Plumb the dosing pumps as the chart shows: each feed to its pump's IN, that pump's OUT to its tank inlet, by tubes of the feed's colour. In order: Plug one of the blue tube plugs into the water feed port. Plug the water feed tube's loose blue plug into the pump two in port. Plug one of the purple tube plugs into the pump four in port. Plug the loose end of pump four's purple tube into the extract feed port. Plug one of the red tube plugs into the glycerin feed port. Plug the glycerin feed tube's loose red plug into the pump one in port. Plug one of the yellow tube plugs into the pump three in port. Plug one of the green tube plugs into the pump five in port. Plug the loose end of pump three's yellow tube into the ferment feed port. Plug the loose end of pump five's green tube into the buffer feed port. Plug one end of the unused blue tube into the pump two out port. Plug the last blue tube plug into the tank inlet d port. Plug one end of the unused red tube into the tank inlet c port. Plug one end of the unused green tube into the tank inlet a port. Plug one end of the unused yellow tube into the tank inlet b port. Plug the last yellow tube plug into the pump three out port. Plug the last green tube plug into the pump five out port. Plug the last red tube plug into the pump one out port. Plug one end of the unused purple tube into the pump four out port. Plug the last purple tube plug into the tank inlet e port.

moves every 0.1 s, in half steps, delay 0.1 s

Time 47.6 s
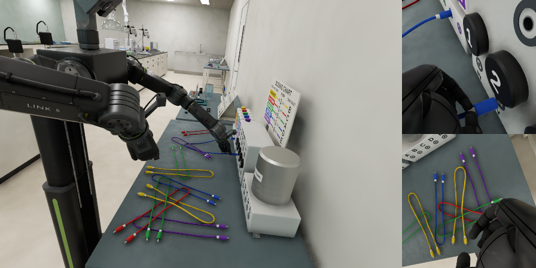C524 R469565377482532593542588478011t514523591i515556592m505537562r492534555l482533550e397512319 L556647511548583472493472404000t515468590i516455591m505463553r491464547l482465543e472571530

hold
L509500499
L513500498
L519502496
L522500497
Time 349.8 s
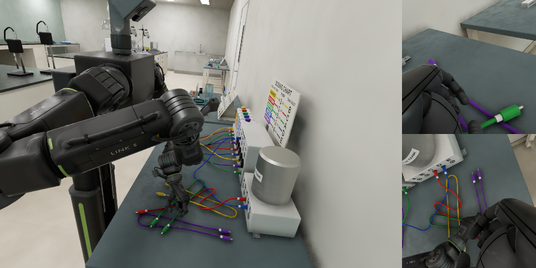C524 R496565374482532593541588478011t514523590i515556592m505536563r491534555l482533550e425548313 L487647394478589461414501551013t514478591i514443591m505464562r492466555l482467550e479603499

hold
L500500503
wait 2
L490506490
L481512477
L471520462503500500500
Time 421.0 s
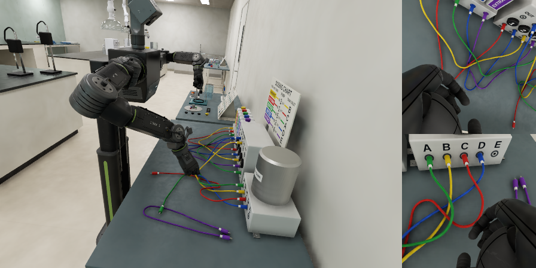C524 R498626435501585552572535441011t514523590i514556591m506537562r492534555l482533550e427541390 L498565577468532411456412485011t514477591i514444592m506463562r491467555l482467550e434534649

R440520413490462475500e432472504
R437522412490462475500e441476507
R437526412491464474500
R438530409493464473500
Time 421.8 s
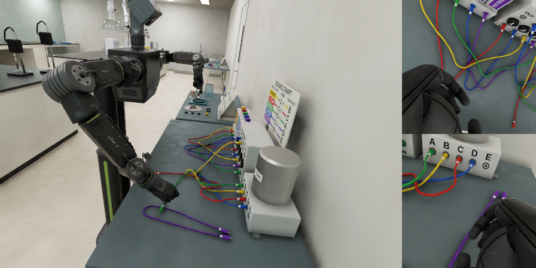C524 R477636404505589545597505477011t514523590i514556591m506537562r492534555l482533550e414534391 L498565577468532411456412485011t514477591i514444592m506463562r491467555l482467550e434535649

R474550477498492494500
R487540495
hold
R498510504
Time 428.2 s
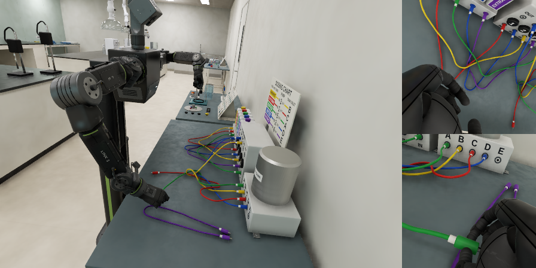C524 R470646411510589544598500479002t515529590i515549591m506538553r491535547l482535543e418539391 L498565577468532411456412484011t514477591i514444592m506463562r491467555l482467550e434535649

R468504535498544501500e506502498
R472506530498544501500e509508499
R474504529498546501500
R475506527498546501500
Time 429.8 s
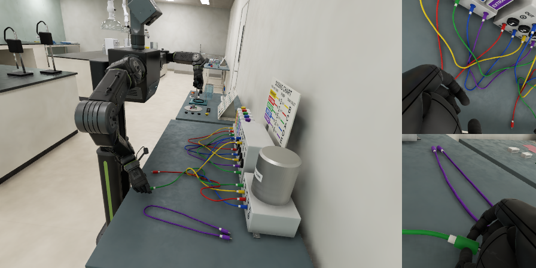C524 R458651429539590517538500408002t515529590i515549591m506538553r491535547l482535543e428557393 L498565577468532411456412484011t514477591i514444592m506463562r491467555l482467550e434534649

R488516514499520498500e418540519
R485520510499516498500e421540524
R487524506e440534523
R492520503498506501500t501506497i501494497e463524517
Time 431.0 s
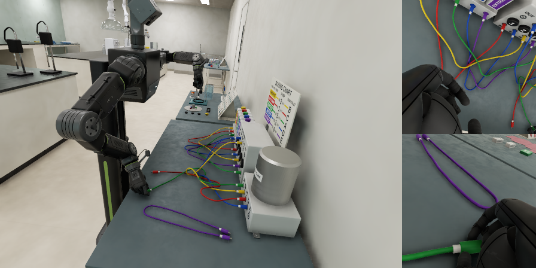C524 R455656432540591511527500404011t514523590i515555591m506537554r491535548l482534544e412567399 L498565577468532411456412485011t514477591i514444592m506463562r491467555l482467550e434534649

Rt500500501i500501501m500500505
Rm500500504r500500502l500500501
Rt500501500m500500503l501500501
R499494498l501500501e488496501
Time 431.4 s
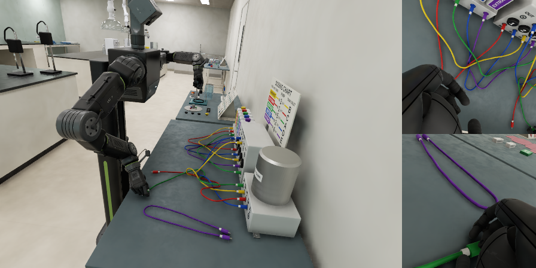C524 R455656432540591511527500404013t514521591i514557592m506537560r491534552l481533547e412567399 L498565577468532411456412485011t514477591i514444592m506463562r491467555l482467550e434534649

R499478498r500500502l500500501e489486495
R502460496500496500500m500500501l500500501
R507444493500486497500r500500502l500500501
R509438489500476497500l501500501
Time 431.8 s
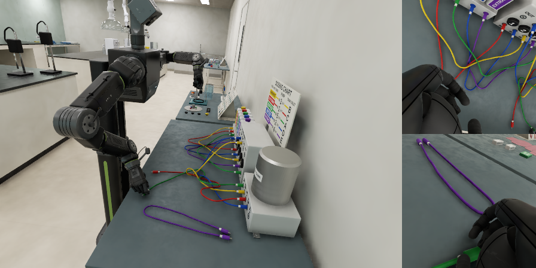C524 R455651431540591512528500404013t514521590i514557592m506537562r491534554l482533549e411565398 L498565577468532411456412485011t514477591i514444592m506463562r491467555l482467550e434535649

R512440486500468497500r500500501
R513446484500464497500
R513450484502462499500l500500501
R513452484502462499500
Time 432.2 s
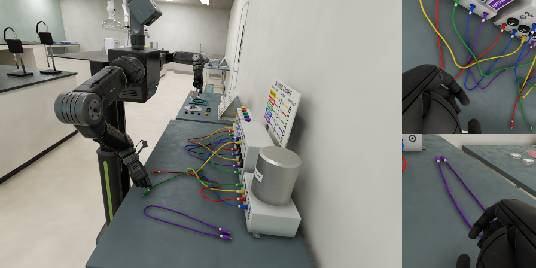C524 R458641429539590519545500411013t514521590i514557592m506537562r491534555l482533549e417552392 L498565577468532411456412485011t514477591i514444592m506463562r491467555l482467550e434535649

R516450481500462500500
R516450481500464500500
R514454482500470500500
R512464486502480499500
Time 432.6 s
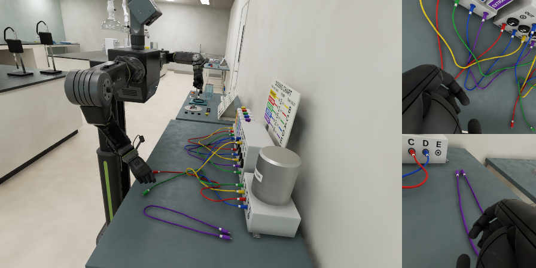C524 R460633426533590528564500423013t514521590i514557592m506537562r491534555l482533550e427536390 L498565577468532411456412485011t514477591i514444592m506463562r491467555l482467550e434535649

hold
hold
R499498498500498500500
R497498500
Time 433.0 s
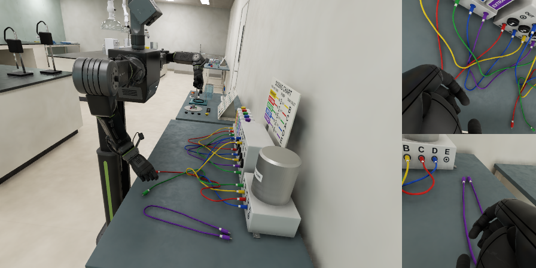C524 R462630425532590530569500427013t514521590i514557592m506537562r491534555l482533550e432528391 L498565577468532411456412485011t514477591i514444592m506463562r491467555l482467550e434535649

hold
hold
R498502501500498500500
R499506508501494502500
R498510518502486503500e486506498
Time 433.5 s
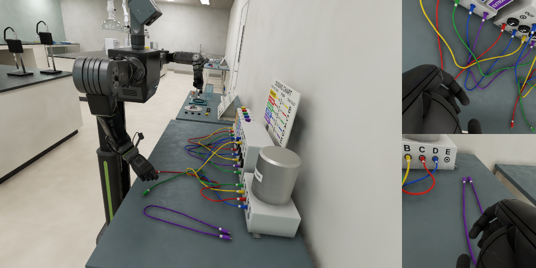C524 R462629425531590531569500428013t514521590i514557592m506537562r491534555l482533550e432528391 L498565577468532411456412485011t514477591i514444592m506463562r491467555l482467550e434535649

R496516532505476507500e480514500
R496522547506466508500e473516497
R497526561509454509500e472522498
R496528577510442507500e470526496
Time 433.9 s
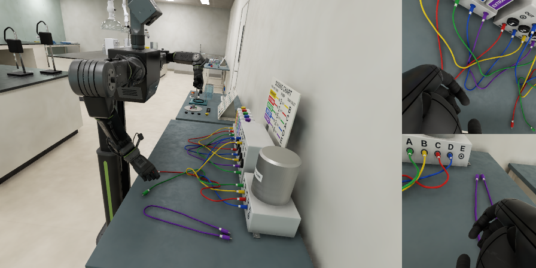C524 R461632430524590536577504437013t514521590i514557592m506537562r491534555l482533550e429530391 L498565577468532411456412485011t514477591i514444592m506463562r491467555l482467550e434534649

R493528591510428507500e470536499 Le499496498
R489528606511416505500e474544499
R486524615512402499500e484554502
R480520620513390494500
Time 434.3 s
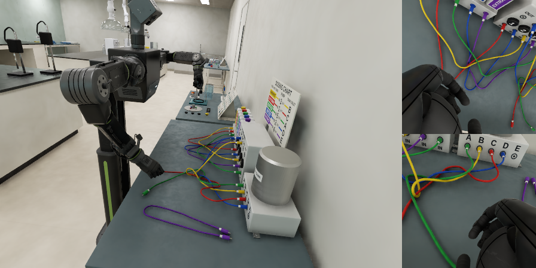C524 R460637445504589546595511471013t514521590i514557592m506537562r491534555l482533550e424536390 L498565577468532411456412485011t514477591i514444592m506463562r491467555l482467550e434534649

R475514616512378486500
R468508606512368482500e521562505
R462506588510362476500e537558508
R460506568508352470500e557556511
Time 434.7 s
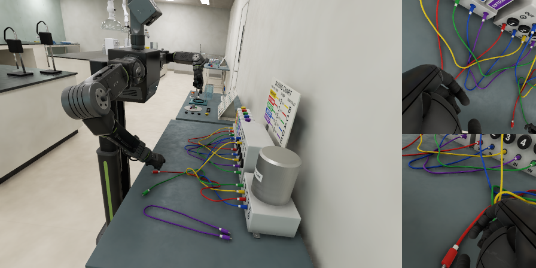C524 R455640465477586545593504538013t514521590i514557592m506537562r491534555l482533550e424546391 L498565577468532411456412484011t514477591i514444592m506463562r491467555l482467550e434535649

R461506538506346467500e571548513
R468506503504350468500e576534514
R479506471502356469500e579520515
R492504444499362474500e582506515
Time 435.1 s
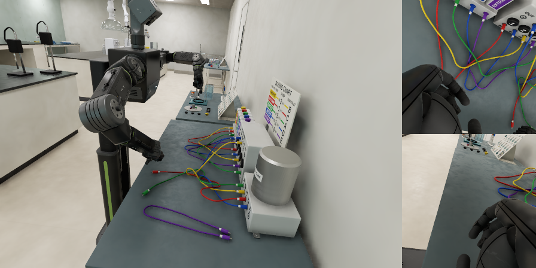C524 R448642473464591521530490595013t514521590i514557592m506537562r491534555l482533550e434555393 L498565577468532411456412484011t514477591i514444592m506463562r491467555l482467550e434534649

R507500424495370479500e582494515
R519494410492380486500e578486516
R530488405489394491500e569478515
R537482407485410496500e562474515
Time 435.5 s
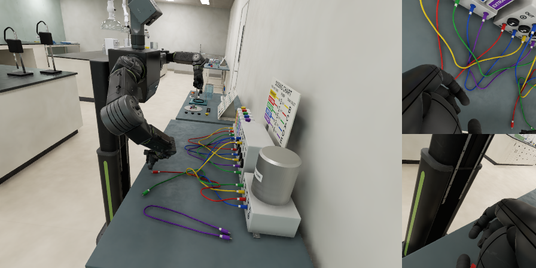C524 R448642461472596494454492588013t514521590i514557592m506537562r491534555l482533550e447555396 L498565577468532411456412484011t514477591i514444592m506463562r491467555l482467550e434534649

R538478416484426499500e551474513
R533478430486442500500e544476513
R526482447488458501500
R517486468491474501500
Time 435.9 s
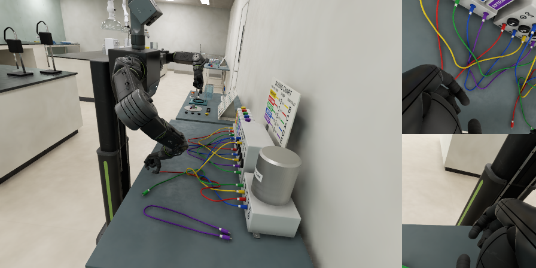C524 R455639445481595475418499558013t514521590i514557592m506537562r491534555l482533550e456550398 L498565577468532411456412485011t514477591i514444592m506463562r491467555l482467550e434535649

R508492484
R501496494498494501500
hold
R497500500
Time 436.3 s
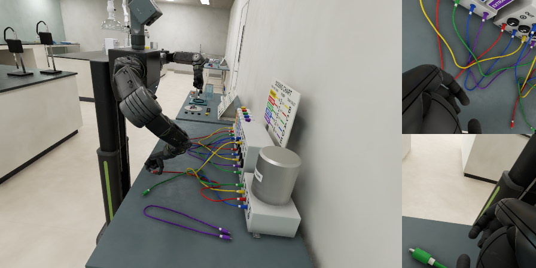C524 R458637441484594470412500548013t514521590i514557592m506537562r491534555l482533550e458549398 L498565577468532411456412485011t514477591i514444592m506463562r491467555l482467550e434535649

hold
Ri500499500
R498508497t500501500i500498499
R494520492498502501500t501506499i501494498m500500498r500500499l500500499
R492536486497502502500t500502499i500498499m500499500r500499500l501500500
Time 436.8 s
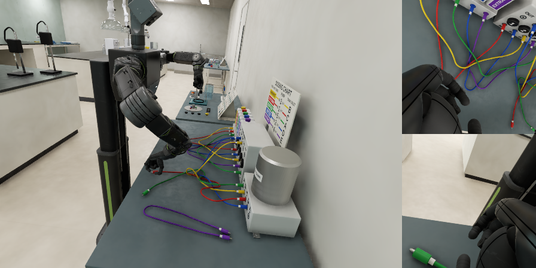C524 R458638441484594470412500547013t514521590i514556592m506537562r491534555l482533550e458549398 L498565577468532411456412485011t514477591i514444592m506463562r491467555l482467550e434535649

R490546480494502502500t501506498i501495498m500500498r500500499l500500499
R488552477492502503500t500498501i500503501m500500501r500500501l500500501
R490554475492502503500
R490552475492500503500
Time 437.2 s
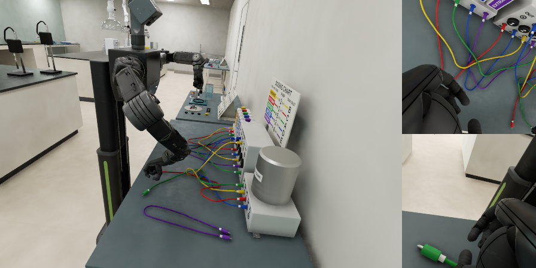C524 R456645438482593468413500549006t515526589i515552590m506537561r491534555l482533550e460553400 L498565577468532411456412485011t514477591i514444592m506463562r491467555l482467550e434535649

R489546478i499501501
R491538484
R494530492
R498524497t500501499i500498499e513510511
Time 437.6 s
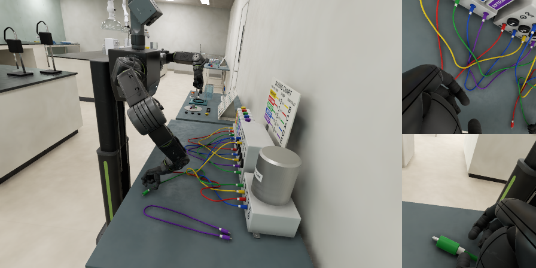C524 R455653434480591464413500549011t514523590i514556592m506537562r491534556l482533551e462557402 L498565577468532411456412485011t514477591i514444592m506463562r491467555l482467550e434535649

R499516498500502500500t500506498i501495498m500500499r500500498l501500498
R499510498t500502499i500498499m499500500r500500499l501500499
Rt501505498i501495498m500500499r500500499l500500499
Rt500499501i500501501m500500501r500500501l500500501
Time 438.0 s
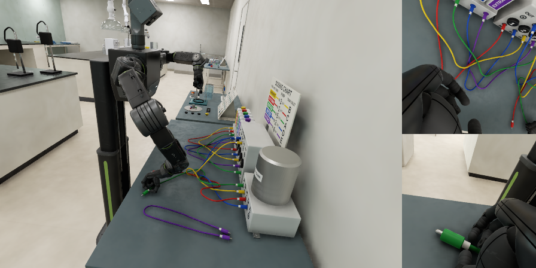C524 R455657434480591464413500549006t515526589i515553590m505537562r491534555l482533549e463558403 L498565577468532411456412485011t514477591i514444592m506463562r491467555l482467550e434534649

Rt500501500i500498500m501500500l500499500
Rt500504499i501495499m500500498r500500498l500500498
R498500501t500503501i500496501m500500501r500500501l501500500
Rt500503501i500497501r500500501l500500501
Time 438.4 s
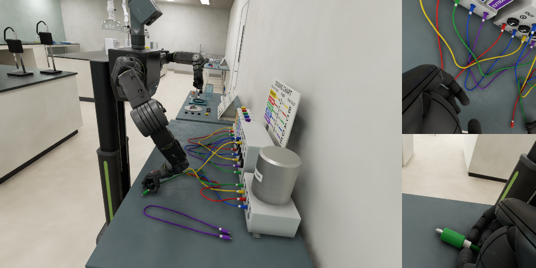C524 R455657434480591465413500549001t515529589i516549590m506537561r492534554l482533549e463559404 L498565577468532411456412485011t514477591i514444592m506463562r491467555l482467550e434534649

Rt500502502i500497502
Rt500503501i501496501
Rt500503500i501495500
Rt500504500i501495499
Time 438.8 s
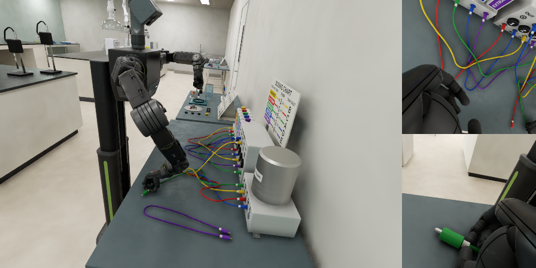C524 R455657434480591465413500549000t515531591i516546593m506537563r492534556l482533550e463559404 L498565577468532411456412485011t514477591i514444592m506463562r491467555l482467550e434534649

Rt500505499i501494498
Rt500503498i500496497m500500499r500500499
Rt500508495i501491494m500500497r500500498l501500498
Rt501513492i502487491r500500497
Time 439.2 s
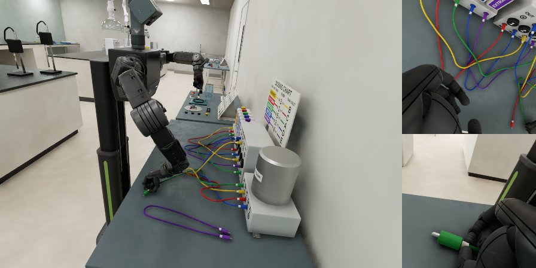C524 R455657434480591465413500549000t515531591i516545593m506537562r492534555l482533550e463559404 L498565577468532411456412485011t514477591i514444592m506463562r491467555l482467550e434534649

Rt501511494i502489493m500500497
Rt500507496i500492495m500500497r500500498l501500498
Rt500506497i501493496r500500498
Rm500500497r500500498l501500498
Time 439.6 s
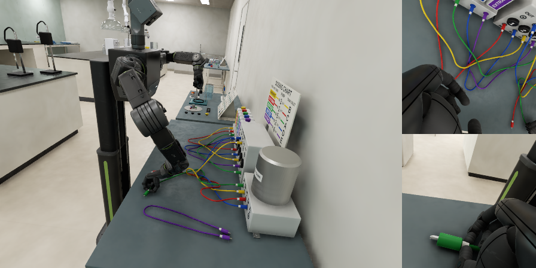C524 R455657434480591465413500549000t516531591i518544592m506537558r492534553l483533548e463559404 L498565577468532411456412485011t514477591i514444592m506463562r491467555l482467550e434534649

Rr500500498l500500498
R497496500m500500497r500500498l500500498
R497488500r500500498l500500498
R497476500m500500498r500500498
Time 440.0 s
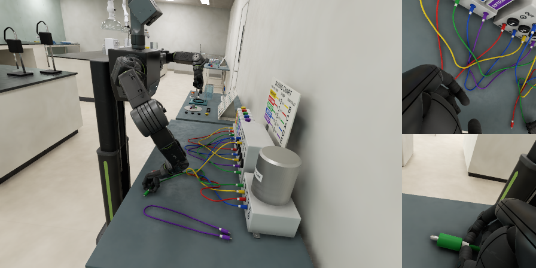C524 R455657434480591465413500549000t515531591i517545592m506537555r492533550l482533545e463559404 L498565577468532411456412485011t514477591i514444592m506463562r491467555l482467550e434534649

R499464498m500501498r500501498l500501499
R499454498l500501499
R497446500
R498454501r500501499l500501499
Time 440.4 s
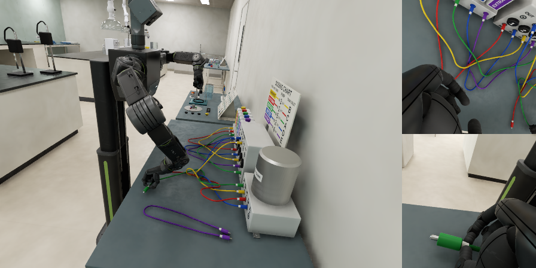C524 R455650434480591465413500549000t515531591i517545592m506538553r492534548l482534544e461555401 L498565577468532411456412485011t514477591i514444592m506463562r491467555l482467550e434534649

Rt500507497
hold
Rt500506497r499501499l500501500
hold
hold
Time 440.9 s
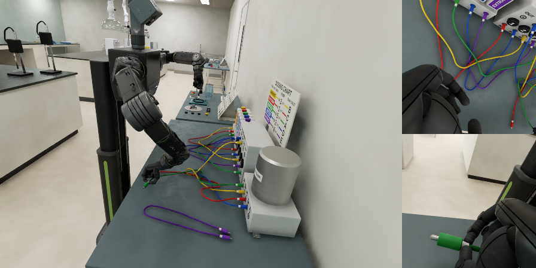C524 R455646434480591465413500549000t515531591i517545592m506538553r492535547l482535543e459552399 L498565577468532411456412485011t514477591i514444592m506463562r491467555l482467550e434534649

R504476502r500501500
R513454505500502500500
R523446508498516497500
R528454512495530493500t500507497
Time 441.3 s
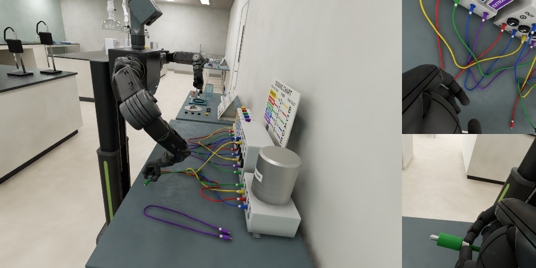C524 R456641434480591465414500550000t515531591i517545592m506538553r491536547l482535543e458551399 L498565577468532411456412485011t514477591i514444592m506463562r491467555l482467550e434534649

R531464512494542492500t501508496i501492495
R531472512493546490500t500506497i500493496e484482492
R531478512493546490500
R531482512493546493500
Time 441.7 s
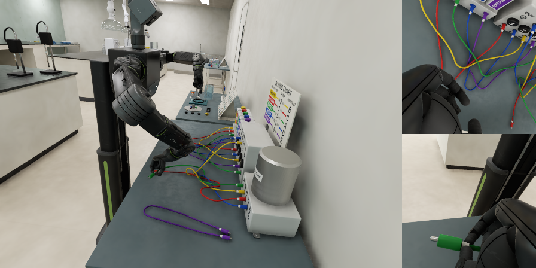C524 R461635437476591467428506569000t515531591i516545592m506538553r491536547l482535543e454547396 L498565577468532411456412485011t514477591i514444592m506463562r491467555l482467550e434534649

R531484512493546493500
R533484511493548493500
R530486511490548493500
R530488511491548494500
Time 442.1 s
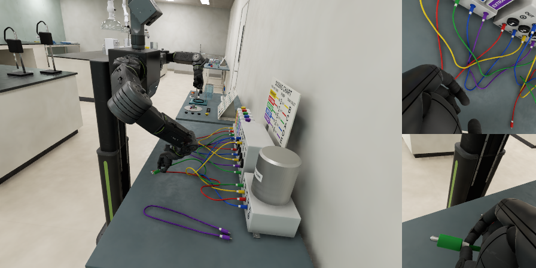C524 R467632439471591470450512586000t515531591i516545592m506538553r491536547l482535543e452545395 L498565577468532411456412485011t514477591i514444592m506463562r491467555l482467550e434534649

R530488511491546494500
R530488511489546495500
R528490512489546495500
R528490512490546497500
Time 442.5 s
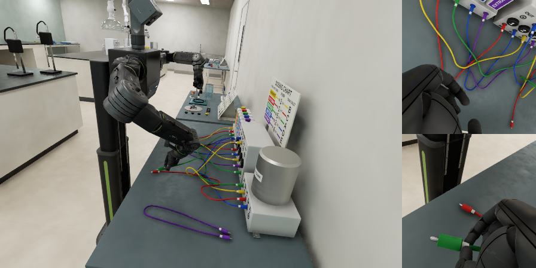C524 R472630441466590473476519595000t515531591i516545592m506538553r491536547l482535543e449544394 L498565577468532411456412485011t514477591i514444592m506463562r491467555l482467550e434534649

R528492512489546498500
R528492512489548498500
R527492510489548498500e499488498
R527492510490548500500e503490500
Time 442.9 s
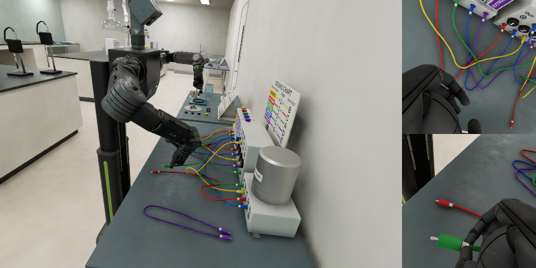C524 R477629443460589478504526597000t515531591i516545592m506538553r491536547l482535543e448544394 L498565577468532411456412485011t514477591i514444592m506463562r491467555l482467550e434534649

R529492509488546501500e503494500
R529492509490546503500e503496500
R527492510490546503500
R527492510490546503500
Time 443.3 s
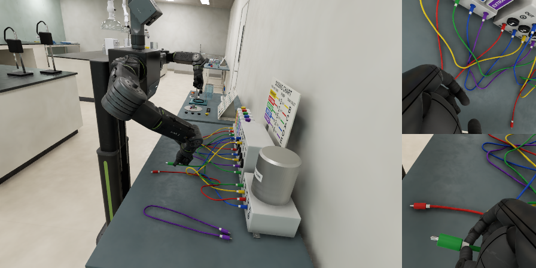C524 R482628445453587484530532590000t515531591i516545592m506538553r491536547l482535543e448542394 L498565577468532411456412485011t514477591i514444592m506463562r491467555l482467550e434534649

R527492510490546503500
R527492510491548504500
R527494510491548504500
R524494510492546506500
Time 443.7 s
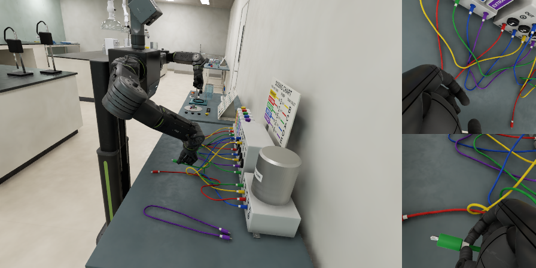C524 R487627447448585493552538576000t515531591i516545592m506538553r491536547l482535543e449542394 L498565577468532411456412485011t514477591i514444592m506463562r491467555l482467550e434534649

R524494510490546507500
R524494510490546507500
R527494510491548509500
R527492510493548507500
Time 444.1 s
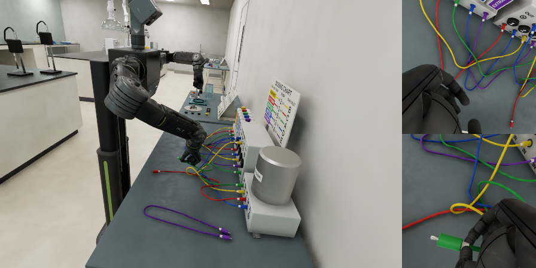C524 R491626449444583503569545557000t515531591i516545592m506538553r491536547l482535543e450542394 L498565577468532411456412485011t514477591i514444592m506463562r491467555l482467550e434534649

R526492509494548509500
R524494510494546509500
R524494510494546509500e519492506
R524494510496546508500
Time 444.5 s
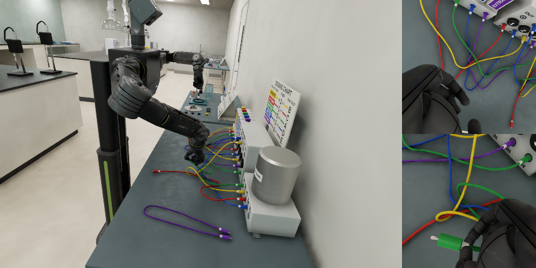C524 R496624451442580516579551534000t515531591i516545592m506538553r491536547l482535543e452541395 L498565577468532411456412485011t514477591i514444592m506463562r491467555l482467550e434534649

R524494510497548510500
R524494510498548511500
R524494510498546511500
R524494510498546511500
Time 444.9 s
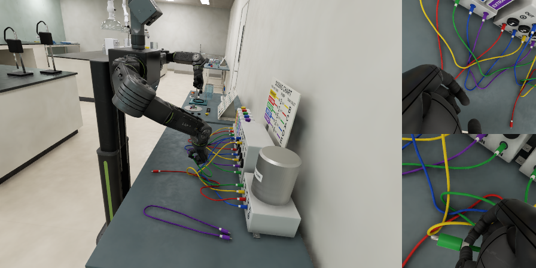C524 R501624454444577531582556510000t515531591i516545592m506538553r491536547l482535543e454540396 L498565577468532411456412485011t514477591i514444592m506463562r491467555l482467550e434534649

R524494510500546510500
R524494510500548510500
R525494511500548510500
R527494510501548512500
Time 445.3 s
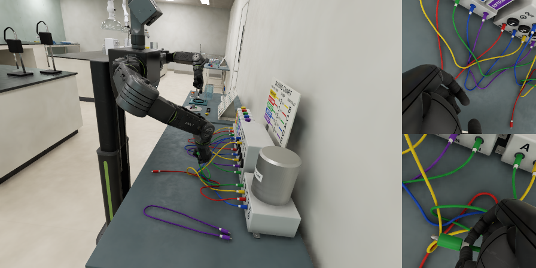C524 R506623456450573546578561487000t515531591i516545592m506538553r491536547l482535543e457540397 L498565577468532411456412485011t514477591i514444592m506463562r491467555l482467550e434534649

R527494510503546510500e517496507
R524494510504546509500e519494509
R524494510504546509500
R525494511504548509500
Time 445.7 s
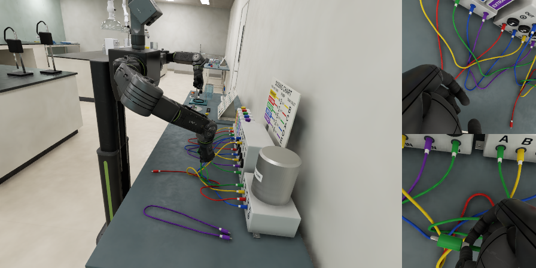C524 R511622458460570560567566468000t515531591i516544592m506538553r491536547l482535543e459540398 L498565577468532411456412485011t514477591i514444592m506463562r491467555l482467550e434534649

R525494511506548508500
R527494510506546508500
R527494510509546509500
R528494512509546509500
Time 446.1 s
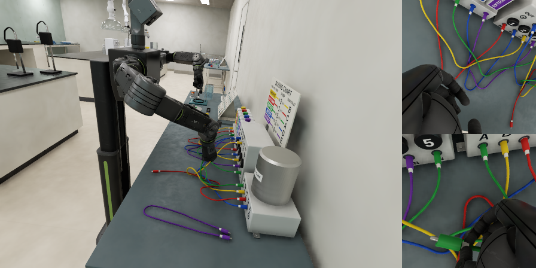C524 R516621460474566571552571453000t515531591i516544592m506538553r491536547l482535543e461540399 L498565577468532411456412485011t514477591i514444592m506463562r491467555l482467550e434534649

R528496512507548507500
R530496511507548507500
R530496511509548506500
R531496512511546505500
